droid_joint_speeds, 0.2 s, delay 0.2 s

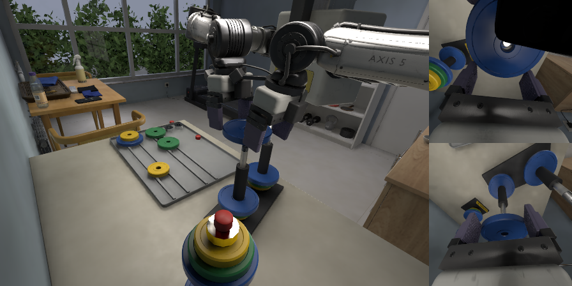R joints 99 -13 -94 76 103 -79 -21, 425 225 284, -5 13 -99, -95 -32 1, 83. L joints 104 76 -99 129 97 -84 -18, 390 327 284, 5 -13 -99, -94 -33 -1, 82. Torso joints 382. Base. Camera 639 658 479, -33 -81 -48, -94 35 6

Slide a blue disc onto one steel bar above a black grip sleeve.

[0.00, 0.00, 0.00, 0.04, -0.01, 0.01, 0.03, 0.15, -0.01, 0.02, 0.00, 0.03, -0.01, 0.00, 0.01, 0.15, 0.000, 0.000, 0.000, 0.00]
